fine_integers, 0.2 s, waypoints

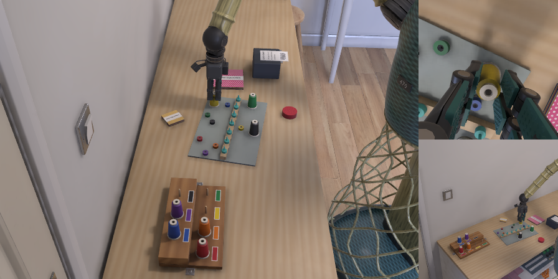R 616 -468 61, 0 -1 -100, -36 -93 1, 26. Base. Camera 1066 863 1080, -23 -71 -67, -95 31 0
61550,-46789,6103,30825,-5748,32,2586,0,0,0

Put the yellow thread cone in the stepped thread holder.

61631,-46617,8086,30913,-5720,95,2197,-8,1,7
